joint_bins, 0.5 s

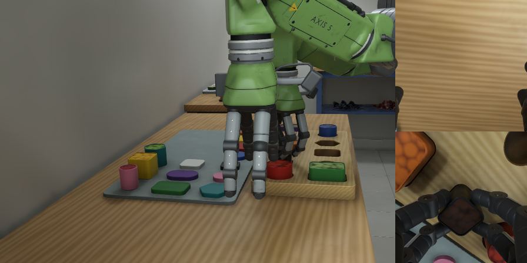R joints -49 -13 46 77 125 141 39, 335 94 55, 1 0 -100, -71 71 -1, 19, tips 19 -17 146, 18 17 146, -18 18 146, -18 -18 146. L joints 45 -29 81 62 118 151 -18, 340 460 138, 0 0 -100, 0 100 0, 126, tips 18 74 147, 18 -74 147, -18 -74 147, -18 74 147. Torso joints 785. Base. Camera 244 1045 342, 28 -93 -24, -96 -27 -5

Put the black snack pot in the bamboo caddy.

128 129 122 129 133 121 133 58 128 124 128 128 132 128 128 132 128 128 124 128 128 128 128 128 128 128 128 255 128 128 128 128 128 128 128 128 128 128 128 128 128 128 128 128
